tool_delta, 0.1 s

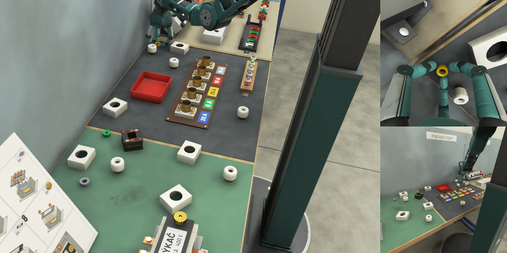R -78 735 1471, -6 100 1, 19 2 -98, 33, tips 0 -26 152, 19 11 150, -23 13 152. Base. Camera 749, 5 62 78, 100 -8 0

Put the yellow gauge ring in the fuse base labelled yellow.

R499500498500500500501t500499500i501501500m500500500 B500500500
